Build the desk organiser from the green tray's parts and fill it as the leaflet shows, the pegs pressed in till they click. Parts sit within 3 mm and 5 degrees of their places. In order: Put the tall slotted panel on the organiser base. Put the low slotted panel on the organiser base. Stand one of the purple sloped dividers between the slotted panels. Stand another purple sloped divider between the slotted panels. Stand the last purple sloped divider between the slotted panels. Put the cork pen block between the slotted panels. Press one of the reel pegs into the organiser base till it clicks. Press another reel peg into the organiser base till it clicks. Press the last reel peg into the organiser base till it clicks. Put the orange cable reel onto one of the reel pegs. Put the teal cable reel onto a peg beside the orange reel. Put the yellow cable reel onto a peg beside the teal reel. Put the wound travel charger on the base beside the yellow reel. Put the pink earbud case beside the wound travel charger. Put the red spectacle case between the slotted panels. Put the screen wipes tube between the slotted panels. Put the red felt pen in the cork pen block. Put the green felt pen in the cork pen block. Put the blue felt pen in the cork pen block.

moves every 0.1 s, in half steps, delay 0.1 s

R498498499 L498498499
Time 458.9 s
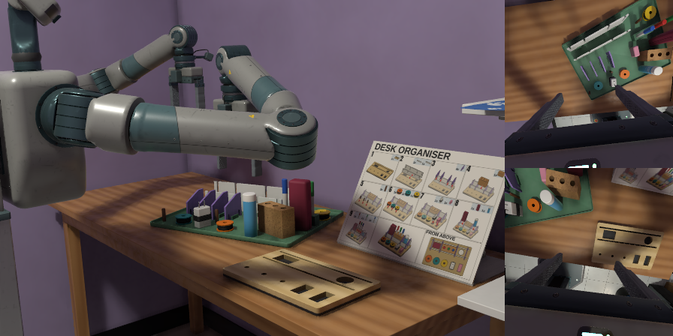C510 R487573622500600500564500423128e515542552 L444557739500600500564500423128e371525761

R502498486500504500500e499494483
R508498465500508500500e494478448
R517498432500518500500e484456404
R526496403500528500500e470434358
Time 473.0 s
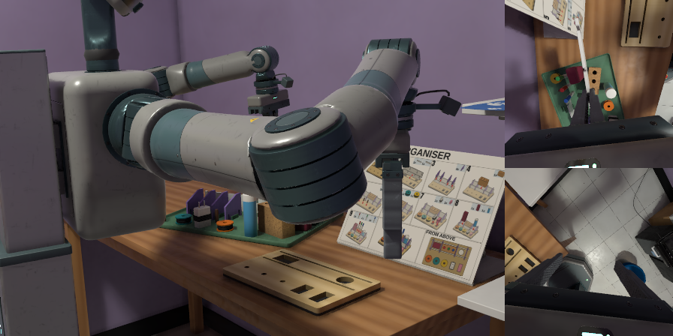C510 R549573477500600500482500402128e512526404 L512575681509600503436508424005e425523708

L540512351499510496500
L540514353499510496500
L540518353500510494500e597502465
L537520355500510494500e601500458
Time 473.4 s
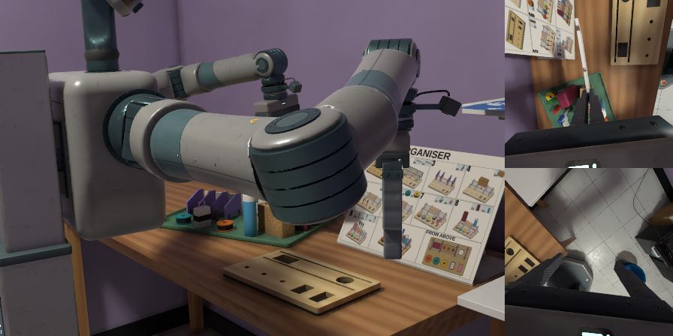C510 R549573477500600500482500402128e512527404 L518577658511599503432510427005e438523704

L537524355500510494500
L537526355500510494500
L537532357
L538536359500508494500
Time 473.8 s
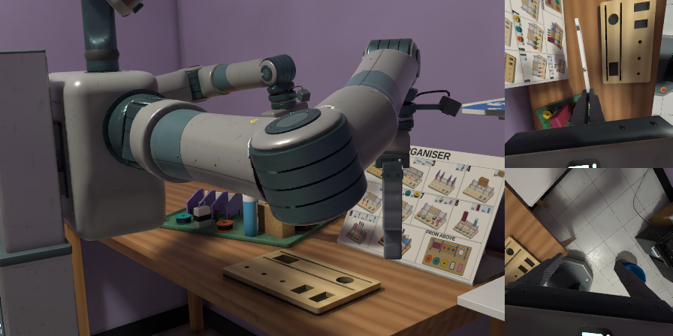C510 R549573477500600500482500402128e512527404 L523581636514599503429512431005e454523697

L535542362499508496500
L533548370499508496500
L529556384499506496500
L525560399499504496500e572534437
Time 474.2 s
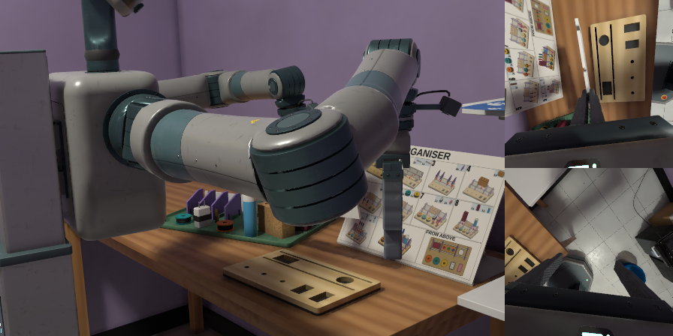C510 R549573477500600500482500402128e512527404 L529588616516599503426514434005e470527686

L521564419499504496500
L515570434
L509574455
L504572470
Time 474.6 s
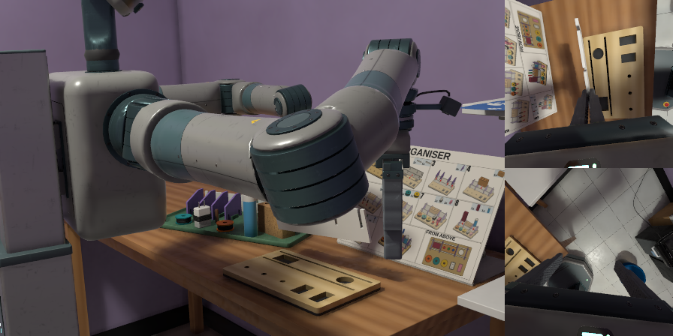C510 R549573477500600500482500402128e512526404 L532598603518598502425515435005e480532677

L502558484
L500538492
L499522498
L498512499
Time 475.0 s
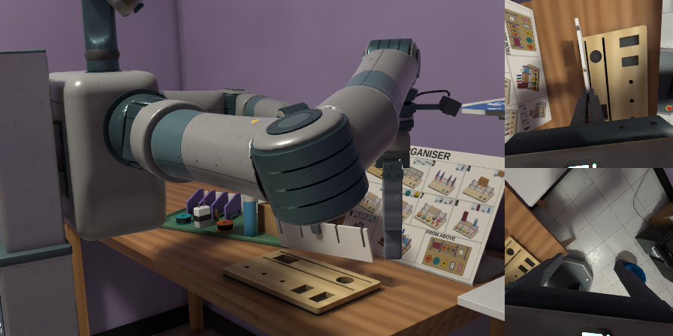C510 R549573477500600500482500402128e512526404 L533607600518598502425515435005e482539674

hold
hold
L498500501
hold
hold
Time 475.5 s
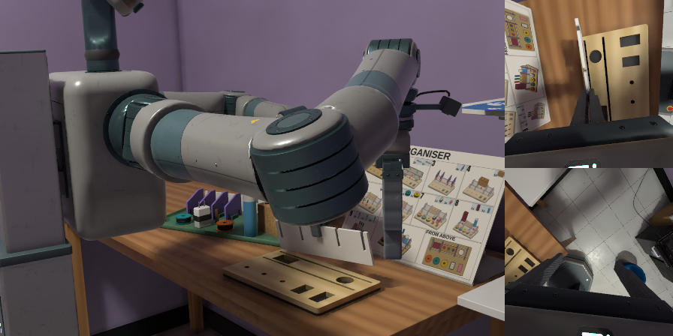C510 R549573477500600500482500402128e512526404 L533608600518598502425515435005e482540674

hold
hold
L496498501
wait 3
L498498501
hold
hold
L498500501
L497504503
L499508504
L499512504
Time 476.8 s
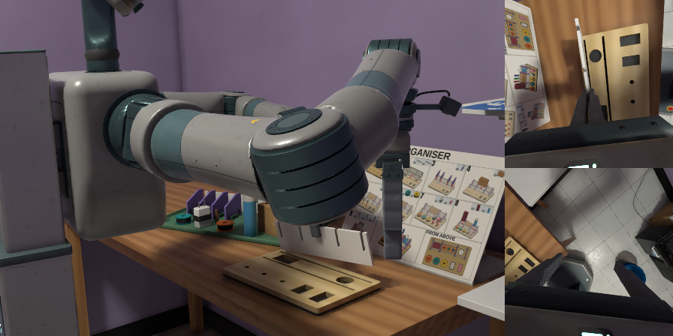C510 R549573477500600500482500402128e512526404 L533609600518598502425515435005e482540675

L499512504502500499500
L498510501
L496508501500500500500
L492506500497500503500
